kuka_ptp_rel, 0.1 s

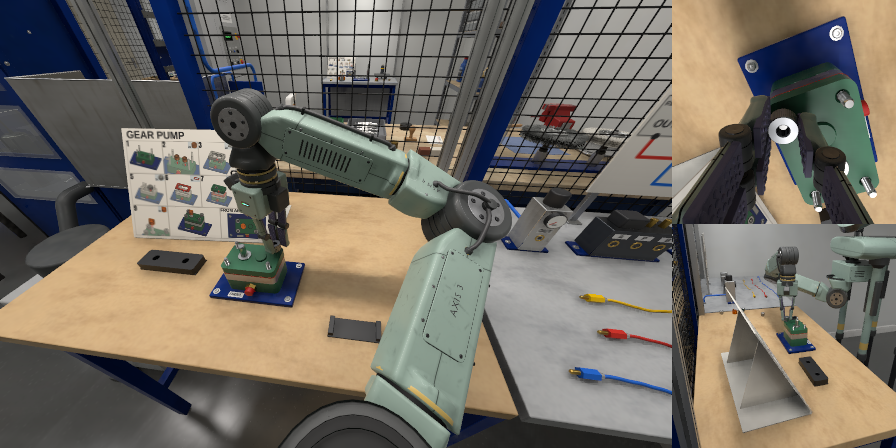R joints 27 105 -62 112 115 -109 -159, 559 210 964, 0 0 -100, -95 30 0, 19. Torso joints 555. Base. Camera 240 16 1296, 76 14 -63, 18 -98 0

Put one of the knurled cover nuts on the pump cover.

PTP_REL {A1 0.79, A2 1.59, A3 -0.87, A4 -0.13, A5 0.99, A6 1.49, A7 11.60}
GRIP(16.3)
